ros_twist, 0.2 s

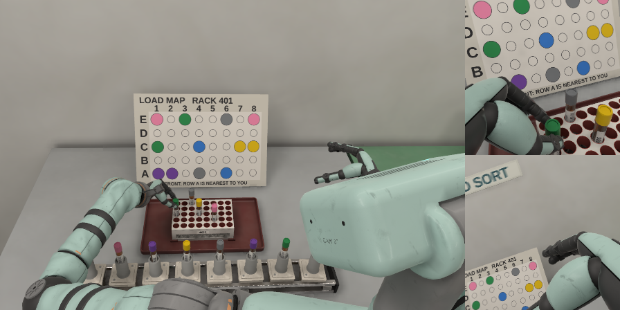R 412 46 392, 30 88 -37, 95 -26 16, 81, tips 13 -10 103, 18 89 104, 3 90 105. L 514 406 103, 18 -61 -77, -95 -31 2, 8, tips 13 -23 105, 13 -50 106, 5 -37 53. Camera -219 154 883, 78 10 -62, 17 -98 5

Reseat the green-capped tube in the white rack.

right_twist: {linear: {x: 0.000, y: 0.000, z: 0.000}, angular: {x: 0.00, y: 0.00, z: 0.00}}
right_gripper: {position: 0.081}
right_thumb: {thumb_x: 0.000, thumb_y: 0.000, thumb_z: 0.000}
right_index: {index_x: 0.000, index_y: 0.000, index_z: 0.000}
right_middle: {middle_x: 0.000, middle_y: 0.000, middle_z: 0.000}
left_twist: {linear: {x: 0.003, y: -0.003, z: -0.006}, angular: {x: 0.00, y: 0.00, z: 0.00}}
left_gripper: {position: 0.011}
left_thumb: {thumb_x: -0.001, thumb_y: 0.009, thumb_z: 0.001}
left_index: {index_x: -0.006, index_y: -0.012, index_z: 0.002}
left_middle: {middle_x: 0.000, middle_y: 0.000, middle_z: 0.000}
